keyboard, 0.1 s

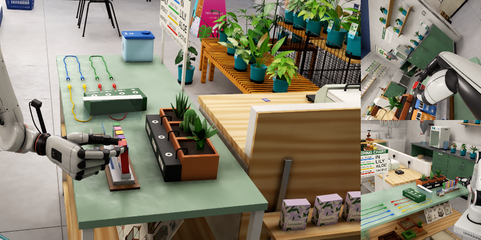R -132 641 1201, 92 1 38, 38 9 -92, 8, tips 24 46 176, 24 88 178, 9 64 89, -14 60 80, -31 59 72. Base. Camera 773, 3 41 91, 100 -7 0

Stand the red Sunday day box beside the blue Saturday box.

> d2 f1 w4 k2 j1 x8
